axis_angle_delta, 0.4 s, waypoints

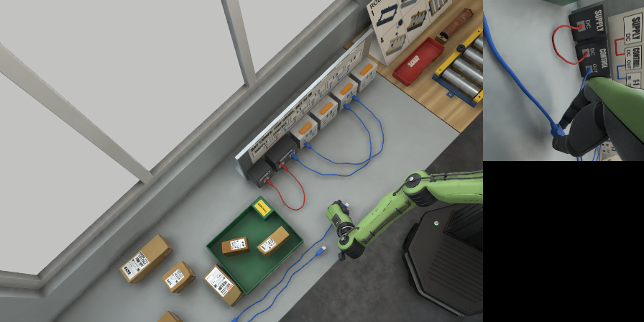R 219 -581 31, -64 11 -76, -18 -98 1, 4, tips 15 33 125, 16 61 126, 6 44 74, -10 40 66. Base. Camera 598 -518 1621, -21 -29 -93, -51 85 -15

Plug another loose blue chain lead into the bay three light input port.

position: 2.3 -4.0 4.7; rotation: -0.05 0.04 1.00 15.5; gripper: 0.0; thumb: 0.1 1.7 -0.6; index: 0.2 -1.7 -0.7; middle: 0.0 0.0 -0.3; ring: 0.0 0.0 -0.3
